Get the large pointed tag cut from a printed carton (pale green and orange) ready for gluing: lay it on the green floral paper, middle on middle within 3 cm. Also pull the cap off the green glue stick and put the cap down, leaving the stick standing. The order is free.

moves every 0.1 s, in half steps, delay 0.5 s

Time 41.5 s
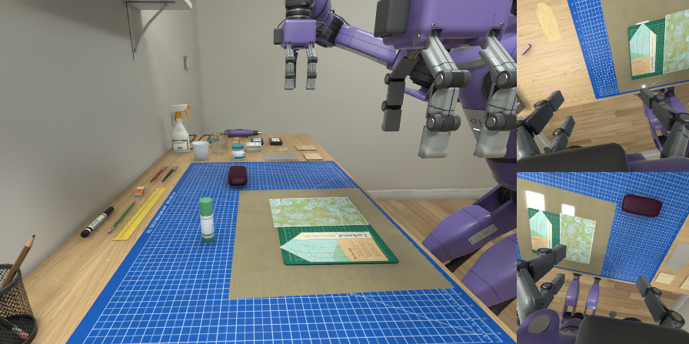C518 R525504457500600500497500600128e560458533 L546515336500600500497500600128e624471308

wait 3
Le497510497
hold
hold
Le495516496
hold
Le493522495
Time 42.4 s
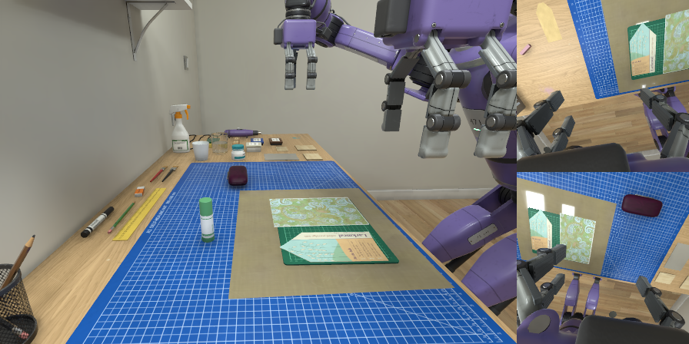C518 R525504457500600500497500600128e560457533 L546515336500600500497500600128e624472308

Le489528496
L500500500e487534495
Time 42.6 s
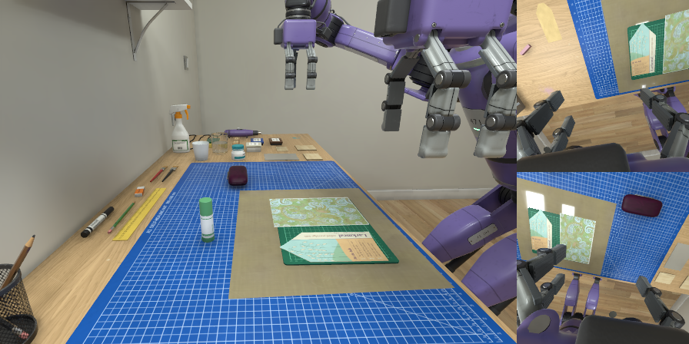C518 R525504457500600500497500600128e560457533 L546515336500600500497500600128e624472308

Le482542496
Le484540497
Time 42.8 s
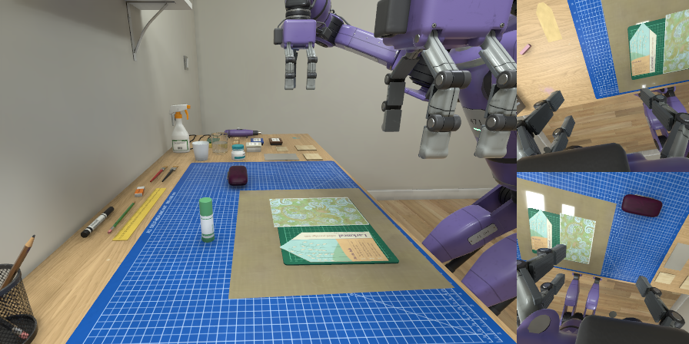C518 R525504457500600500497500600128e560457533 L546515336500600500497500600128e623475308

hold
hold
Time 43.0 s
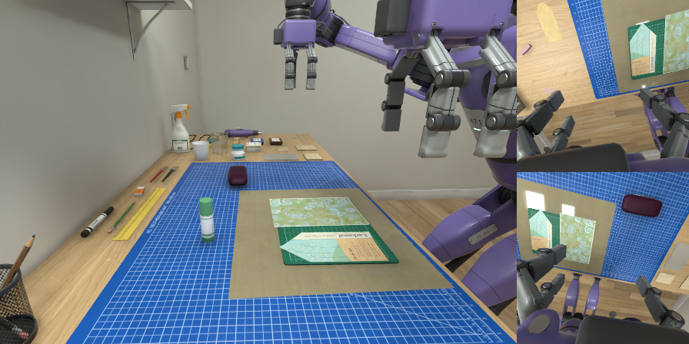C518 R525504457500600500497500600128e560458533 L546515336500600500497500600128e622478307

hold
hold
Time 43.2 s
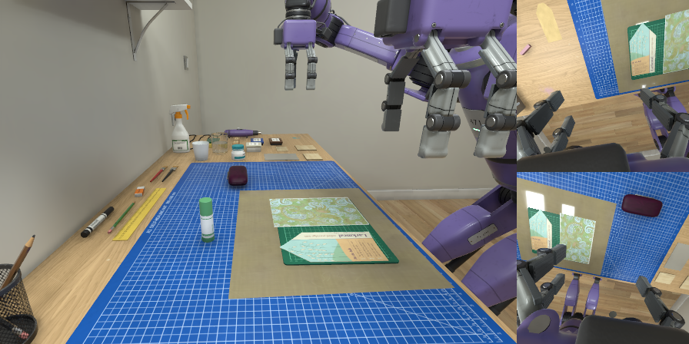C518 R525504457500600500497500600128e560458533 L546515336500600500497500600128e620482307

L497506501
L494524506500498500500e494514500
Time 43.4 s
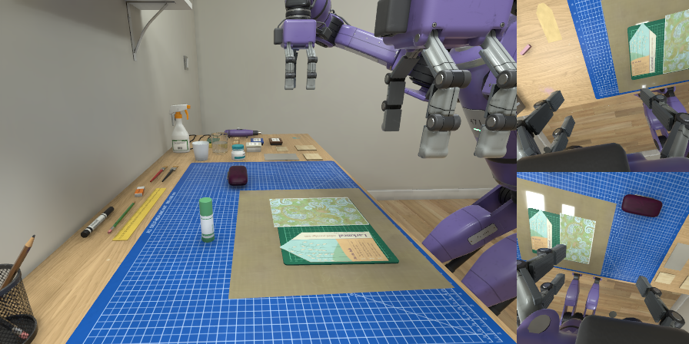C518 R525504457500600500497500600128e560458533 L546515336500600500497500600128e619485306

L488550517498496499500e487528500
L483576530e480536502
